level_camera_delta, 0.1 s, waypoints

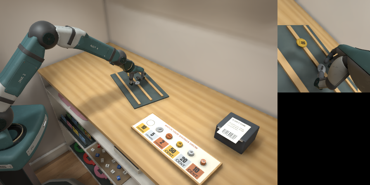R -45 676 996, 0 100 0, 77 0 64, 18, tips 17 24 106, 17 70 108, 6 44 74. Camera 694, -3 60 80, 100 6 0

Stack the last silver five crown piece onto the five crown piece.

R500504501500500500501t500500500i500500500m500500499
